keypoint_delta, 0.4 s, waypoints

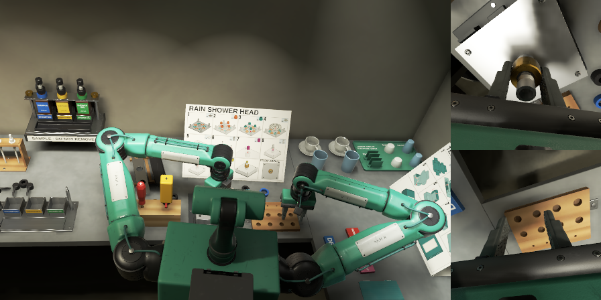R 350 1191 938, 0 100 1, -100 0 5, 50. L 82 1221 1030, 0 100 0, 62 0 79, 38. Base. Camera 1306, 6 69 72, 100 -9 0

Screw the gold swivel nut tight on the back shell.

R500500500500500500500500500 L499501500514499456489499544 B500500500
